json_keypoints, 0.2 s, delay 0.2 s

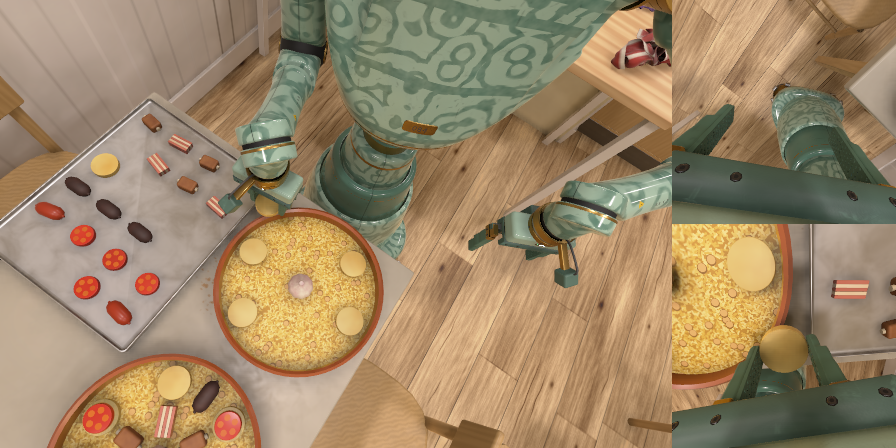R 268 -244 851, 0 0 -100, -34 -94 0, 51. L 301 217 890, 0 -1 -100, 0 -100 1, 110. Base. Camera 554 -181 1518, -36 10 -93, -12 98 15
{"right": {"points": [268.0, -243.4, 970.7, 279.7, -210.3, 850.6, 255.8, -277.0, 850.8]}, "left": {"points": [301.9, 218.1, 1010.5, 301.4, 152.4, 890.8, 301.5, 282.4, 890.1]}, "base": [0.0, 0.0, 0.000]}

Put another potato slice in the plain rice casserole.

{"right": {"points": [296.8, -163.3, 963.3, 306.8, -130.6, 843.4, 286.5, -195.6, 843.2]}, "left": {"points": [301.8, 218.0, 1010.3, 301.2, 152.3, 890.7, 301.3, 282.3, 890.0]}, "base": [0.2, 0.1, 0.000]}
